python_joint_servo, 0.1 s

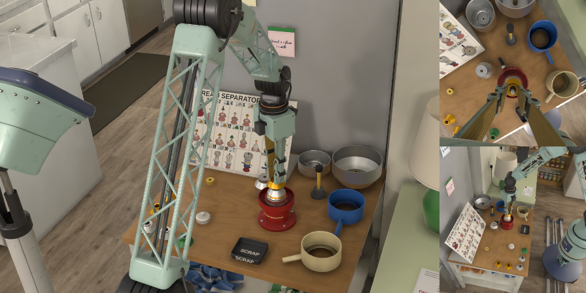R joints 30 30 110 0 41 37, 637 -347 930, 0 1 -100, -92 -39 0, 29. Torso joints 24. Base. Camera -825 -172 1992, 84 0 -54, -6 -100 -8
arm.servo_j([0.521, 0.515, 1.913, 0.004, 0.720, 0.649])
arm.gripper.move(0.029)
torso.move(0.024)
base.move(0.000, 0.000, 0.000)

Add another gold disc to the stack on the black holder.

arm.servo_j([0.520, 0.536, 1.932, 0.004, 0.674, 0.650])
arm.gripper.move(0.023)
